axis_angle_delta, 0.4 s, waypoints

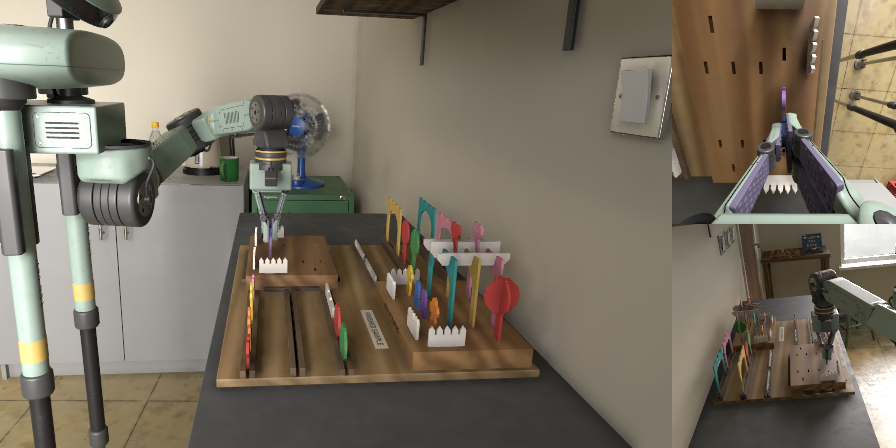R 518 35 80, 0 0 -100, -100 1 0, 3. Base. Camera 501 -1075 386, 13 96 -25, 99 -13 3

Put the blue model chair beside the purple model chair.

position: 0.0 0.0 -1.7; rotation: 0.57 -0.79 0.22 0.2; gripper: 0.0
base: 0.0 0.0 0.0
